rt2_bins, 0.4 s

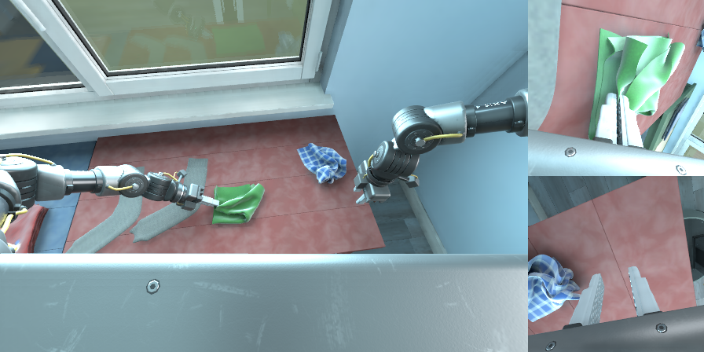R 389 -302 923, 0 1 -100, -100 0 0, 32. L 405 180 809, -1 -75 -66, -1 -66 75, 2. Base. Head 0 61. Camera 115 -1 1549, 48 0 -88, 0 -100 0

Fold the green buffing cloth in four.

0 128 128 128 128 128 128 182 129 129 128 128 128 128 252 128 128 128 128 128
